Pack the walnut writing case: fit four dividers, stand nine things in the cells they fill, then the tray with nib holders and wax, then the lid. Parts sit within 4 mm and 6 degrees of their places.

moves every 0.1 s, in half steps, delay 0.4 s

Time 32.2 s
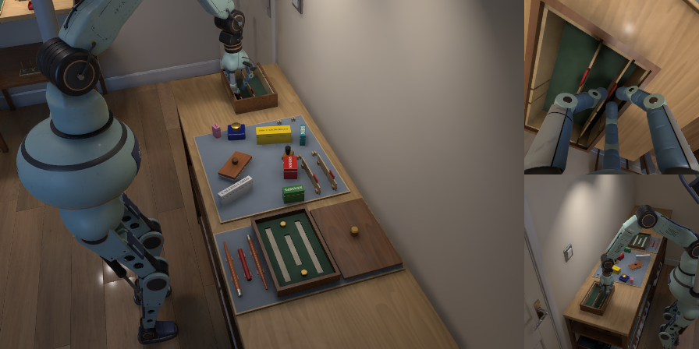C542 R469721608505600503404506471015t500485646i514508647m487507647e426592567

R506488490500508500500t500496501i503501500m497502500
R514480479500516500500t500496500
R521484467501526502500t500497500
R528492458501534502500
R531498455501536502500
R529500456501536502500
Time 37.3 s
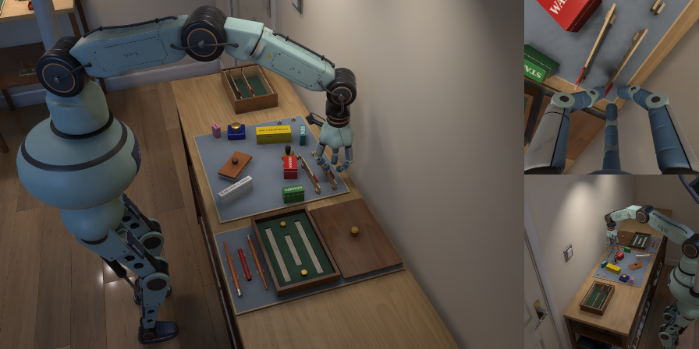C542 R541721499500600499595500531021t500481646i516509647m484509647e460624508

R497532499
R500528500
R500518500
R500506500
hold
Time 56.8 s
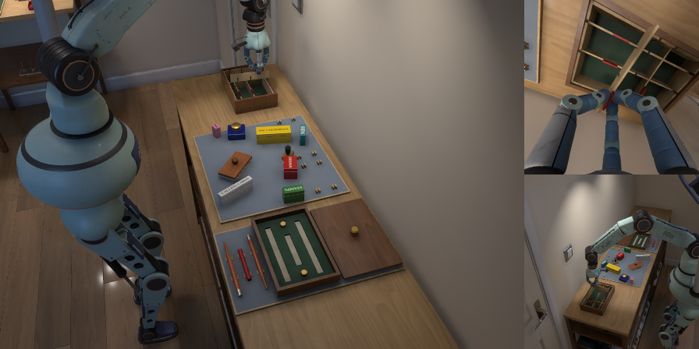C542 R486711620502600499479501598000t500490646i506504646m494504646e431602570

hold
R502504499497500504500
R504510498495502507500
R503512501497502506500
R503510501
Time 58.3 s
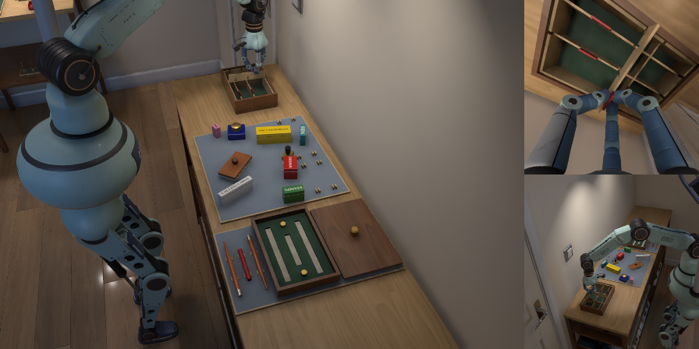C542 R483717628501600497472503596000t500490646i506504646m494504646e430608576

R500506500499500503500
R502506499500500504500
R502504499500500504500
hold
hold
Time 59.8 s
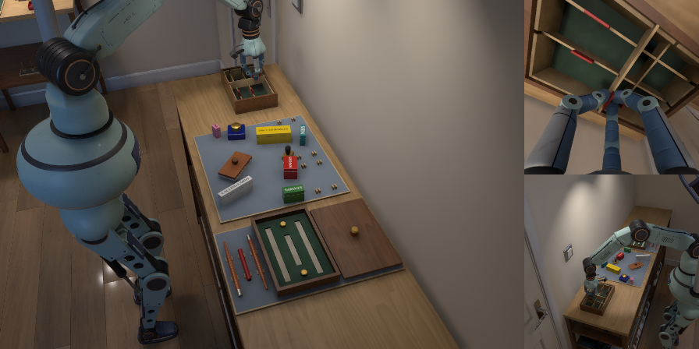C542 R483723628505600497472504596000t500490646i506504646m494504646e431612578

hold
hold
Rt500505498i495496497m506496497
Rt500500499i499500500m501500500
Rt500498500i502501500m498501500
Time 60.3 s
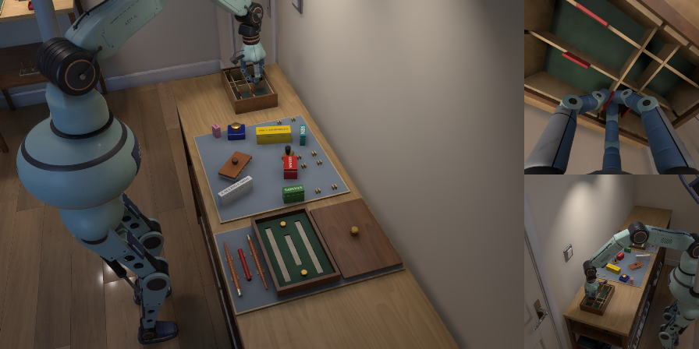C542 R483728628505600497472504596000t500490646i506504646m494504646e431615578

Rt500496500i504502500m496502500
Rt500496500
hold
Rt500499500i503501500m497501500
Ri503501500m497501500
R500496500
R500488500
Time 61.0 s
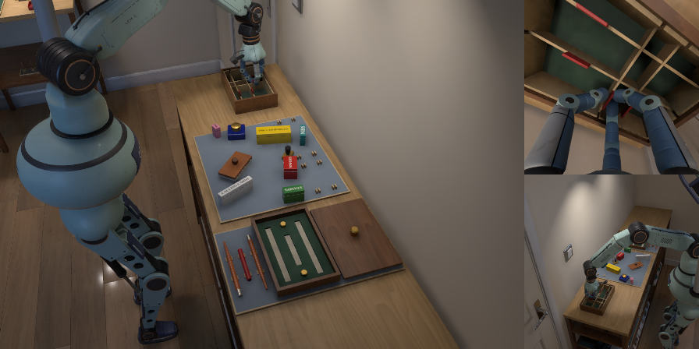C542 R483728628505600497472504596008t500486647i509506646m491506646e431614578

R500474500
R500462500
R500466500
R500484500
hold
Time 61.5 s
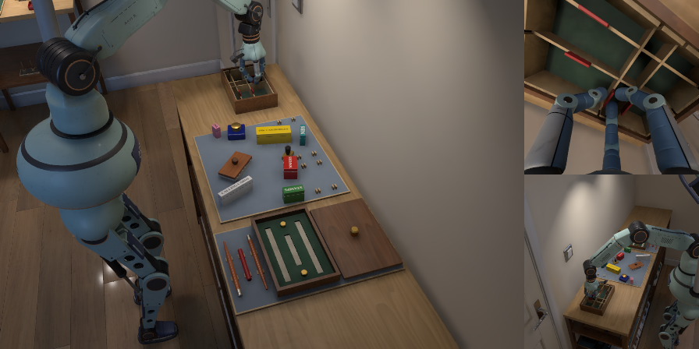C542 R483725628505600497472504596014t500485647i512507646m487507646e431613578

hold
hold
R503488480t500488500i511506500m489506500
R509480457500502500500t500477500i521512500m479512500
R516484431500506500500m481511500
R520494413501508502500
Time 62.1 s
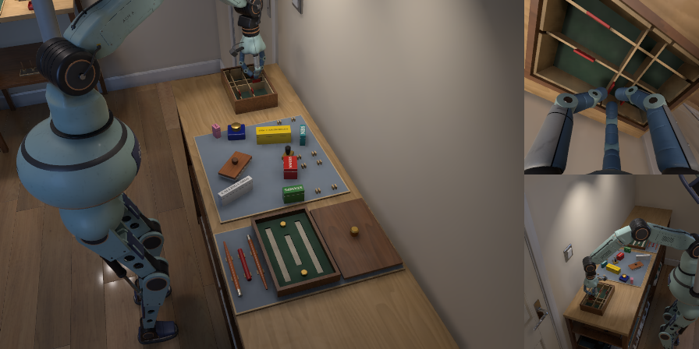C542 R483720629505600497472504596014t500485647i513507646m487508646e430610577

R523498402501508502500i505503500
R524498399501506502500
R523498400501506502500
R523500400500508500500
R523500402500508500500
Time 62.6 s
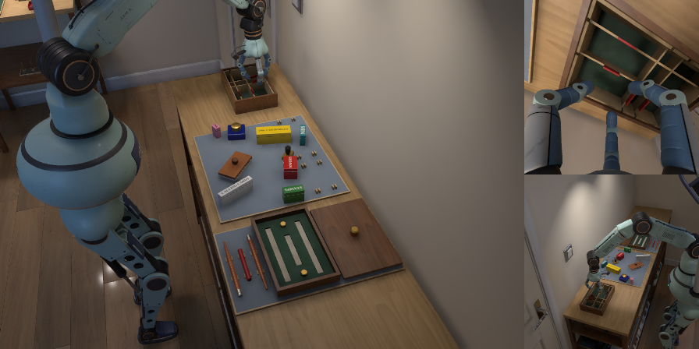C542 R487717612505600498476503597059t500462647i532519646m468519646e433600566

R524500399500506500500
R523500398499506503500
R524500399499508503500
R524500399500508500500
R523500402500506500500
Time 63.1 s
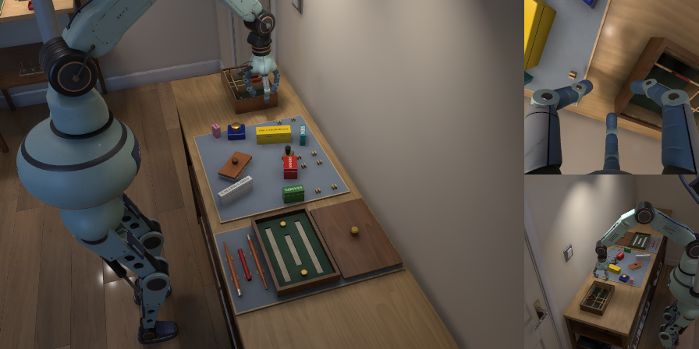C542 R492717587504600499482502598061t500462647i533519646m467519646e436594555

R523500402500506500500
R524500399501508502500
R523500398499508503500
R523500400498506501500
R524500399500506500500
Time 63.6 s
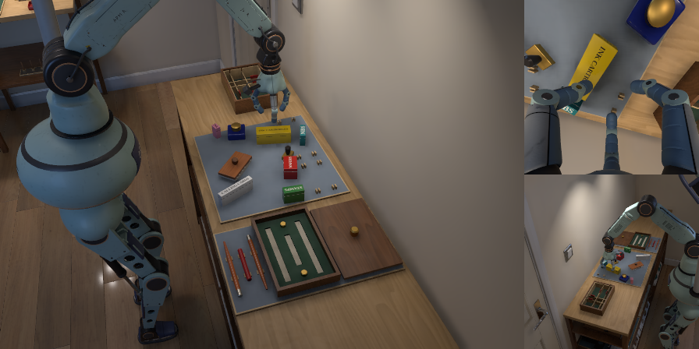C542 R499717559503600499488501599061t500462647i533519646m467519646e441591540

R525500401500508500500
R525502401500508500500
R522504408500506500500
R517514428500506500500
R510522454
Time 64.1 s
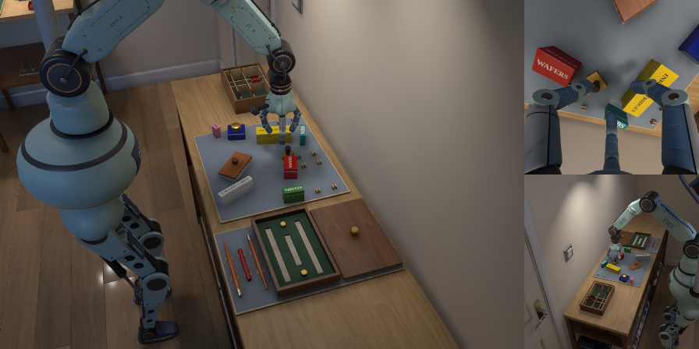C542 R505717531501600500494500600061t500462647i533519646m467519646e445592525

R506516477
hold
hold
hold
R500514500
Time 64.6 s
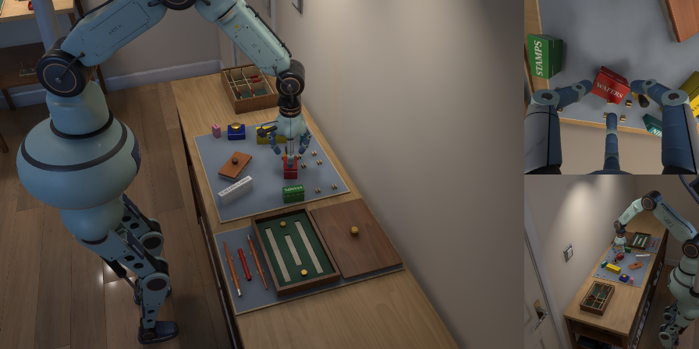C542 R510720510501600500500500600061t500462647i533519646m467519646e448596514

R498526501499500498500
R499532503
R501528502
R500518500
hold
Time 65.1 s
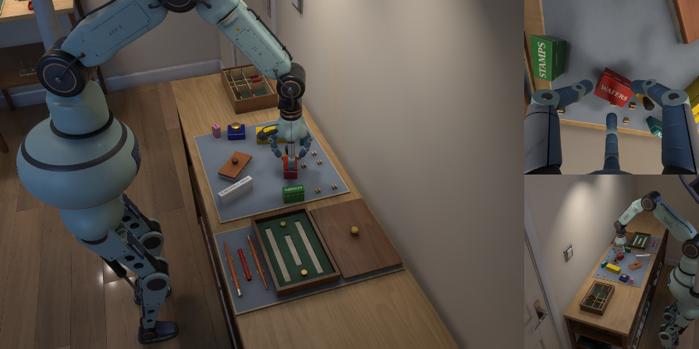C542 R511723509501600500500500600061t500462647i533519646m467519646e449598513

hold
hold
Rt500505500i496498500m508495500
hold
Rt500505500i496498500m504498500
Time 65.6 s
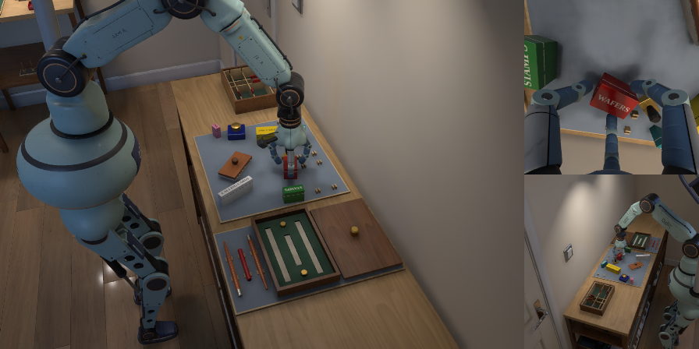C542 R511728509502600499500501600061t500462647i533519646m467519646e451600514

Rt500505500i496498500m503498500
Rt500505500i496498500m502499500
Ri496498500
Rt500502499i498498499m503498499
Rt500505498i493496498m508495497
Rt500509497i489493496m513493495
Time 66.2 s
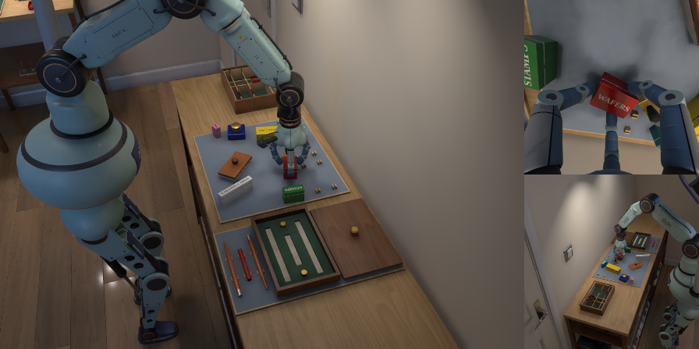C542 R511728509502600499500501600049t500468647i529517646m473516647e451600514

Rt500510497i488493496
Rt500509497
hold
Ri489494496
hold
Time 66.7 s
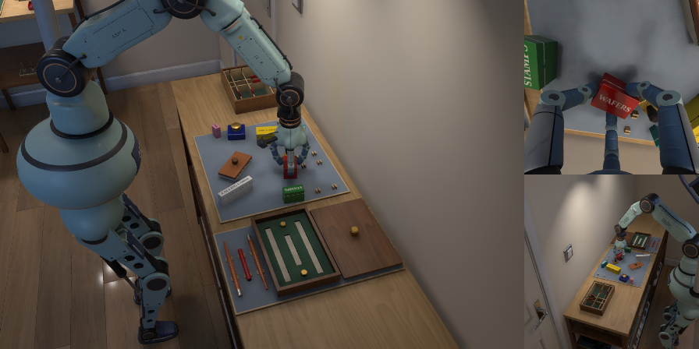C542 R511728509502600499500501600043t500471646i526515646m476514646e451600514

hold
R500480500
R500458500
R500448500
R499448503
R492452515
R487460536500498500500
R479476563500494500500
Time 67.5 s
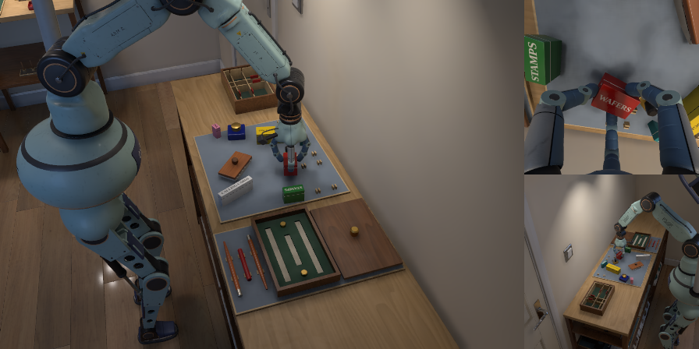C542 R511722509502600499500501600042t500471646i526515646m476514646e448596514

R470490585501494502500
R467498596501494502500i488495496
R466498599500494500500
R468500598500494500500
R466500599501492502500
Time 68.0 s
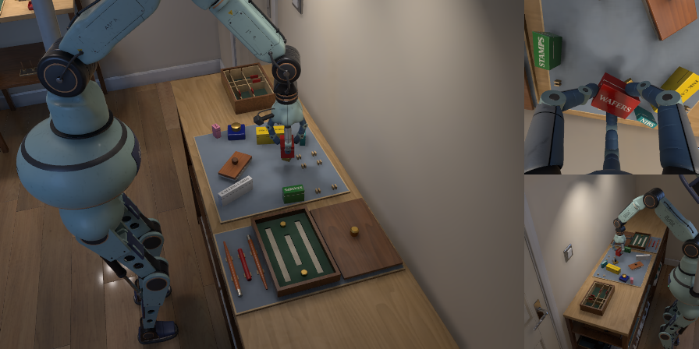C542 R508712517503600499498501600042t500471646i526515646m476514646e443589518

R466500599501492502500
R466500599500494500500
R466500599500494500500
R465500597503494501500
R467500596503494501500
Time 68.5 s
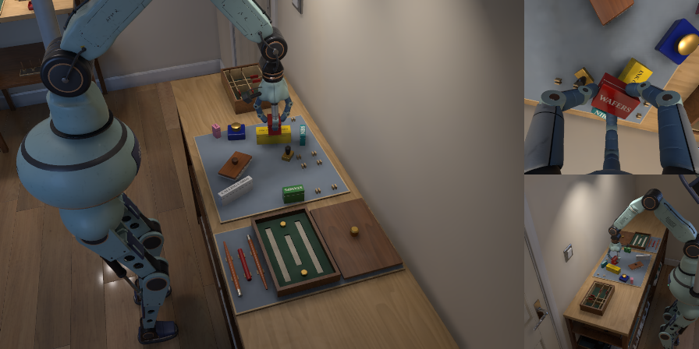C542 R498711547502600499491501600042t500471646i526516646m476514646e438585534

R468500598500494500500
R466500599500494500500
R464500600503492501500
R466500599503492501500
R468500598500494500500
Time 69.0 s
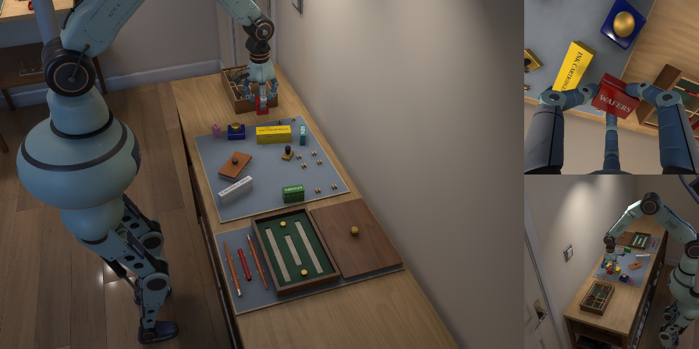C542 R488711574502600500486501599042t500471646i526516646m476514646e433586548

R468500598500494500500
R466500599503494501500
R466500599503494501500
R466500599502494499500
R467500596500492500500
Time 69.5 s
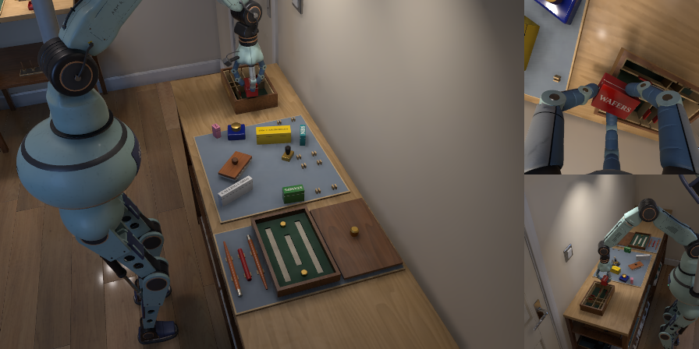C542 R480712598502600499480501598042t500471646i526516646m476514646e429589559

R468504594501492502500
R474510576
R481516555502496499500
R491512530
hold
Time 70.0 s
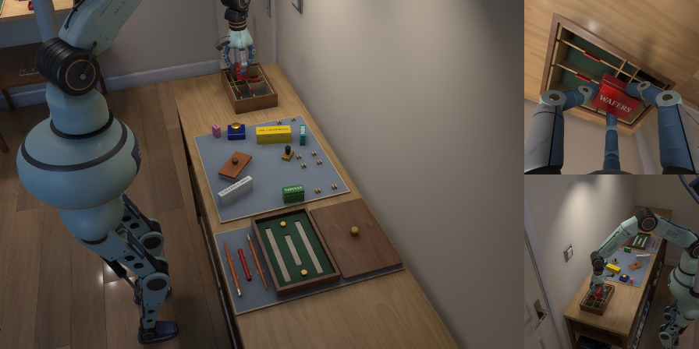C542 R470711626502600500474501597042t500471646i526516646m476514646e424596573

hold
hold
R501506497
R503512496503502501500
R503520496
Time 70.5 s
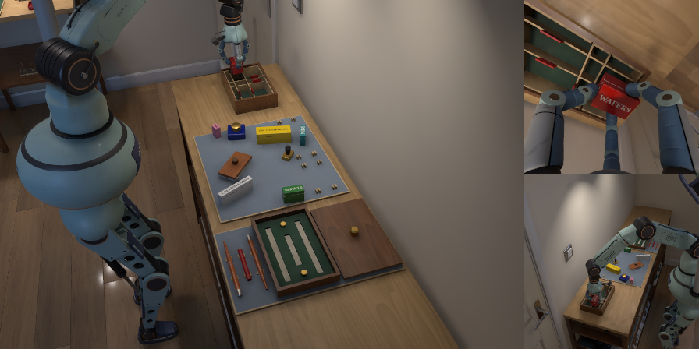C542 R466714638502600500471500596042t500471646i526516646m476514646e422603580

R501522497
R500514500
R500504500
Rt500507498i488494495m511495496
hold
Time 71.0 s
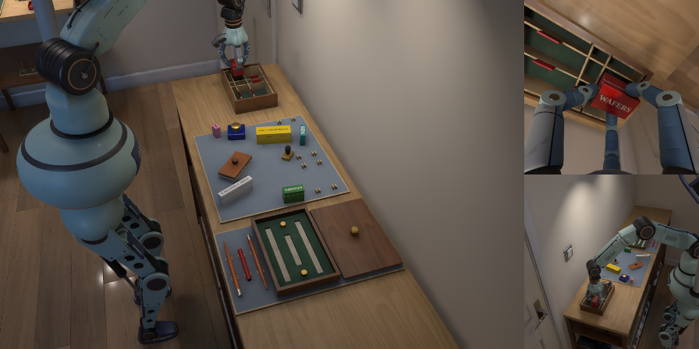C542 R466717638501600502472499596042t500471646i526516646m476514646e423604580

hold
R501506502
R501514502
R501520502
R500526500
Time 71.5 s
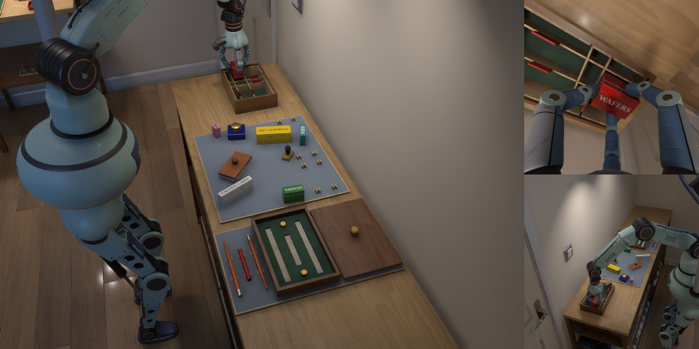C542 R466719638501600502472499596042t500471646i526515646m475514646e423605580

R500528500
R500524500
R500514500
hold
R500500500
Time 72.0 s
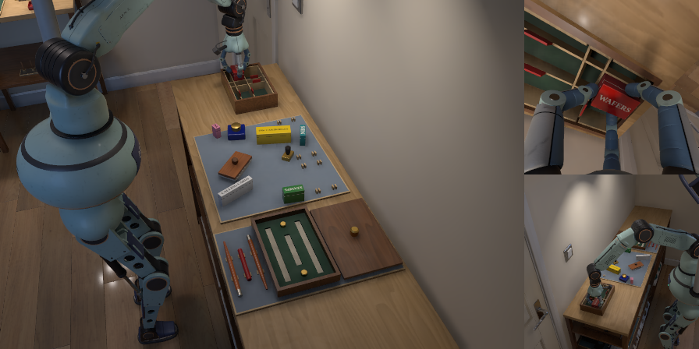C542 R467724638501600502472499596042t500471646i526515646m476514646e424609582

hold
Rt500506498i491496497m509496497
Rt500502499i497498499m503499499
Rt500499500i501500500m499501500
Rt500497500i503502500m497502500
Rt500496500
Rm498501500
Rm498501500
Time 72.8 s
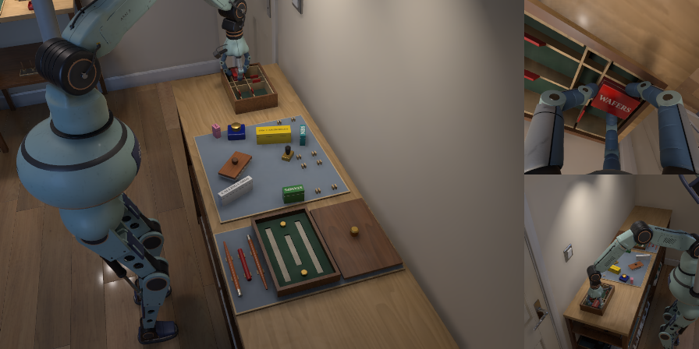C542 R467726638502600502472499596043t500471646i526516646m475514646e424610582

Rt500499500m498501500
Rt500499500
Ri501500500
hold
Rm499500500
hold
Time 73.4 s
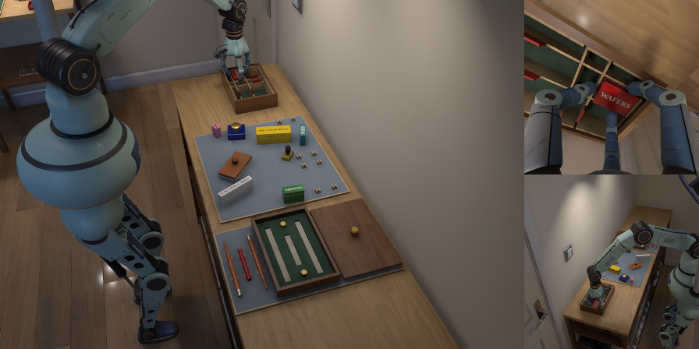C542 R467726638502600502472499596053t500466646i530517646m470517646e424610582

Rt500497500i502501500m497502500
R500494500
R500486500
R500476500
R500470500
R500480500
hold
R500500500
hold
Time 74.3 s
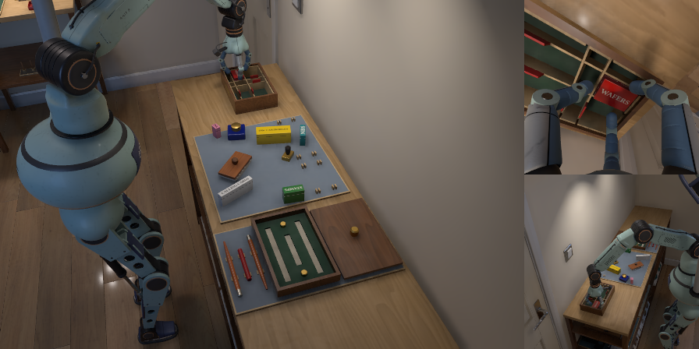C542 R467722638502600502472499596058t500463646i532518646m468519646e423607581

R501498497t500505500i496498500m505497500
R506490481500506500500t500511500i491495500m510494500
R515480459500514500500t500511500
R528482432500522500500t500511500i491494500m510494500
R536492409500528500500t500502499i497498499m503498499
R539498401499532503500t500505498i493496498m507496497
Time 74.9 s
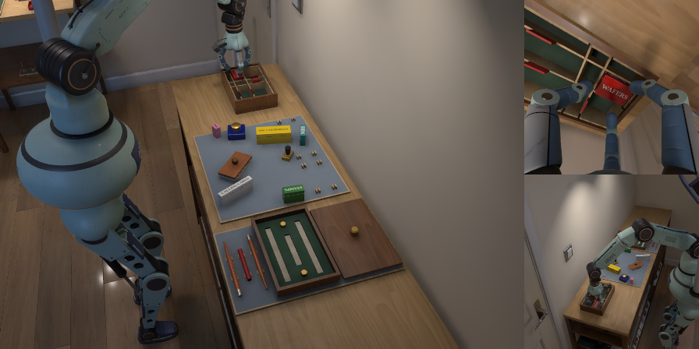C542 R467720638502600502472499596057t500464646i531518646m468519646e423606581

R539500401498534501500t500501500i500500501m501500500
R540500400498534501500t500504499i496498499m505497499
R539500398498532501500t500506498i493496497m507496497
R539500398500532500500t500499501i499499500m500500501
R539500398498534501500t500501500i496498499m502499499
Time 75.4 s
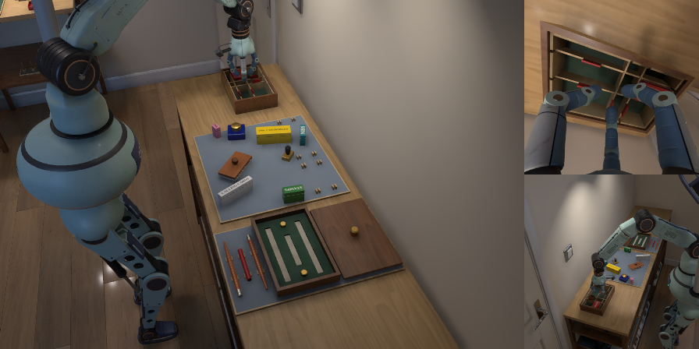C542 R475717615501600502497498600030t500477645i520511645m481511645e429596567

R540500400498534501500t500497502i502501502m497501502
R539500398498532501500t500503499i496498499m504498499
R539500398498532501500t500499501i501501501m499500501
R539500398499534498500t500499501i503502502m497502502
R540500400499534498500
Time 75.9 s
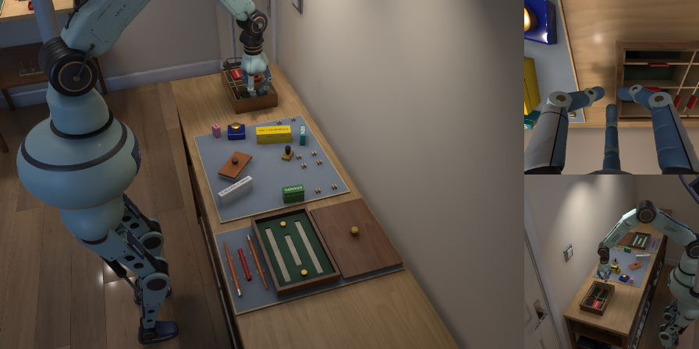C542 R486717587501600501528499596022t500480645i516509644m484509645e435591553

R541500397498534501500
R539500398498532501500
R539500398497532499500
R539502401497532499500
R537506406500532500500
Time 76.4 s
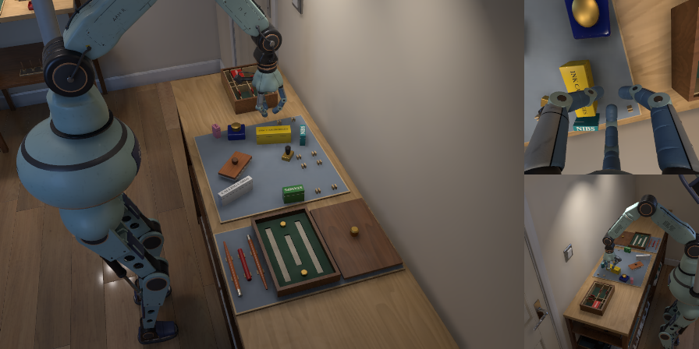C542 R496717562501600501554498584026t500479646i518510646m482510646e440590541

R528516429500524500500
R519524454497514499500
R509520477497508499500
hold
R500500500
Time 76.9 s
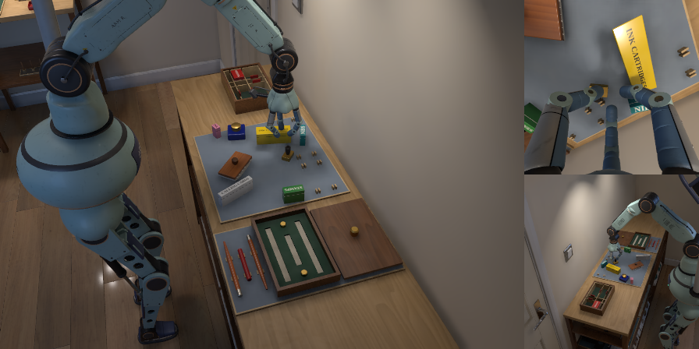C542 R508718532501600501579499562027t500478646i519511647m481511647e447594525

hold
R501502502500498500500
R501514502500496500500
R500526500500496500500
R502532499
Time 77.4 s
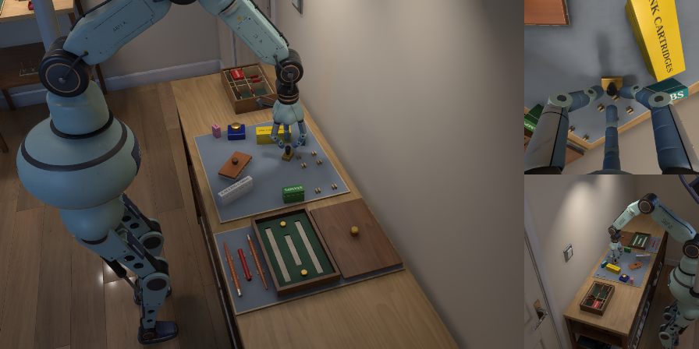C542 R509721528501600500582500557027t500478647i519511647m481511647e448596524

R502528499500498500500
R500518500
hold
hold
R500500500t500506500i495497500m505497500
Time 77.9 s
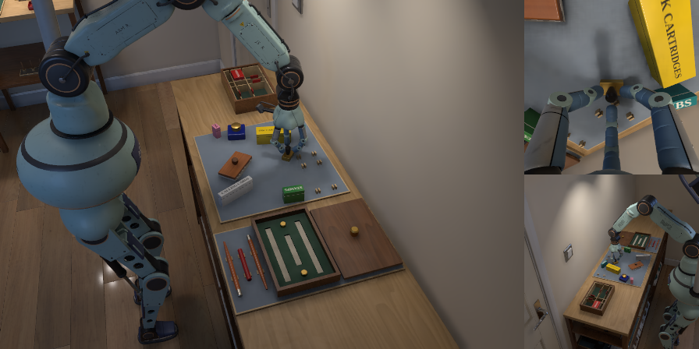C542 R510727528501600500580500559027t500478647i519511647m481511647e450599524

Rt500504500i498498499m502499499
Rt500507497i490494495m510494495
Rt500505500i495497500m505497500
Rt500502500i498499501m502499501
Rt500501499i498499499m501500500
Rt500508495i489494493m509495493
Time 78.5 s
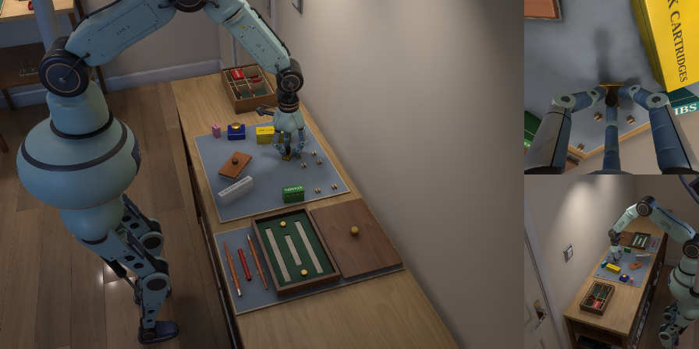C542 R510728528501600500580500560020t500483646i516509646m484509646e451601524

Rt500514492i482490487m517490488
Rt500515492i482489488m517490488
Rt500514493m516491490
hold
hold
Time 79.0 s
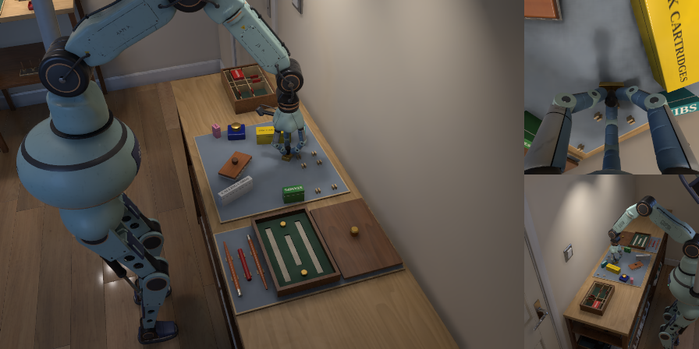C542 R510728528501600500580500560013t500485645i513507645m488507645e451601524

R500478500
R500456500
R500444500
R497444504
R490452521500506500500
R482464543500512500500
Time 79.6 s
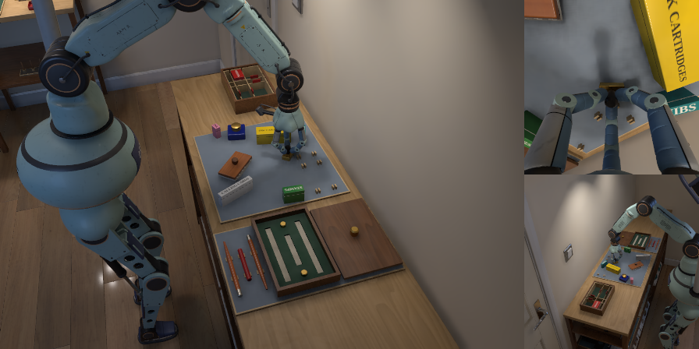C542 R510725528501600500580500560012t500485645i512507645m488507644e449598524

R472478571500516500500
R464490591501522502500
R460498597501524502500
R460500600500526500500
R461500602500526500500
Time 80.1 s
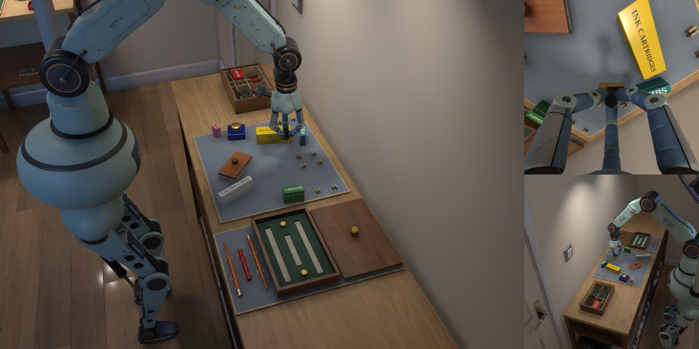C542 R508714533501600500583499556012t500485645i512507645m488507644e444591526

R460500600501526502500
R460500600501524502500
R459498598500524500500
R460498600500526500500i484488489
R460500600503526501500
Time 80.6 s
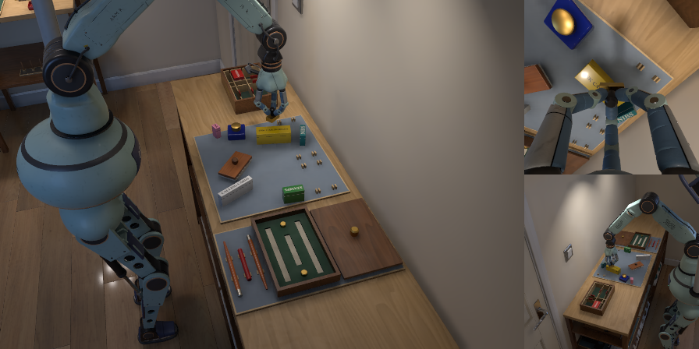C542 R497712560501600499593499536012t500485645i512507645m488507644e438588540

R461500599503524501500
R460500600502524499500
R460500600500526500500
R458498601500526500500
R460500600502524499500
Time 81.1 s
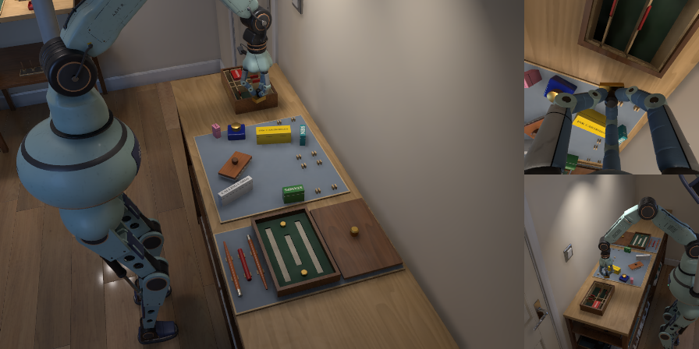C542 R485713590500600500599500510012t500485645i512507645m489507644e432590557

R462502596503524501500
R469510579501520502500
R478516557500514500500
R488512529502508499500
R496502509
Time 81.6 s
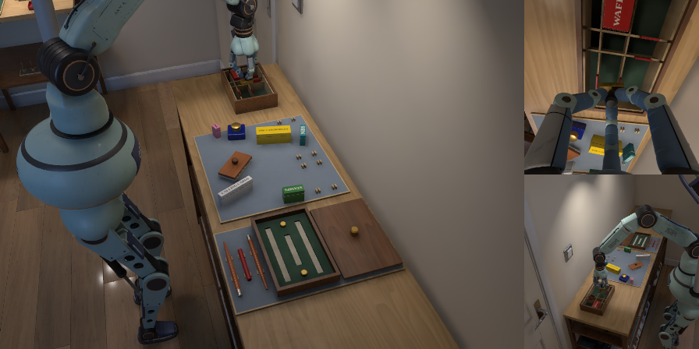C542 R475712615501600499599499489012t500485645i512507645m489507644e427594568

hold
hold
R502504499503498501500
R502508499504496503500
R501516497
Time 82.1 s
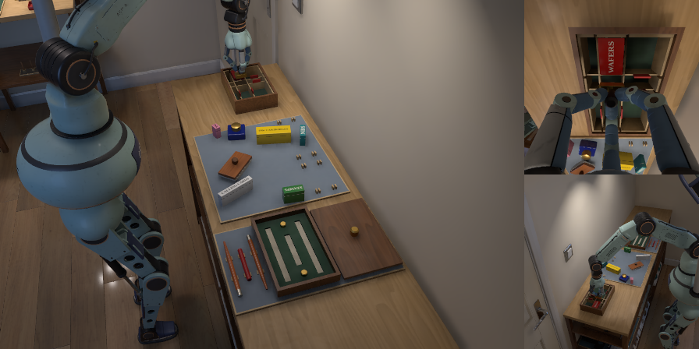C542 R470715628501600500597499477012t500485645i512507645m489507644e424599575

R501522497503500501500
R500528500
R500528500
R500516500
R500504500
